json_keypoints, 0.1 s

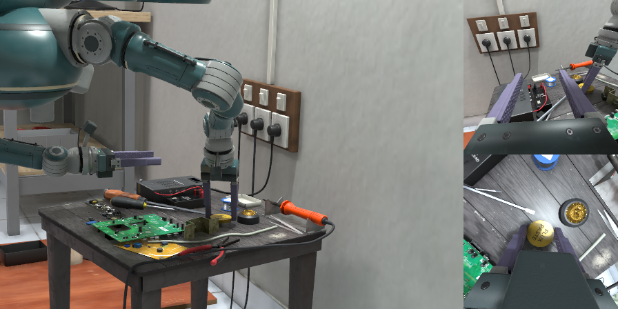R 295 -351 25, 27 5 -96, 18 -98 0, 49. L 322 -158 133, 64 -77 -1, -77 -64 0, 66. Camera -1234 -921 504, 92 33 -20, 34 -94 3
{"right": {"points": [261.8, -356.3, 140.3, 288.5, -316.8, 24.9, 300.6, -384.9, 25.1]}, "left": {"points": [244.9, -65.8, 133.7, 289.3, -185.3, 132.9, 355.1, -129.9, 133.1]}}

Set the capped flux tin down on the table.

{"right": {"points": [262.0, -356.3, 138.4, 287.2, -309.5, 22.8, 302.0, -392.3, 23.1]}, "left": {"points": [244.6, -65.3, 133.7, 289.3, -184.7, 132.9, 355.0, -129.1, 133.1]}}
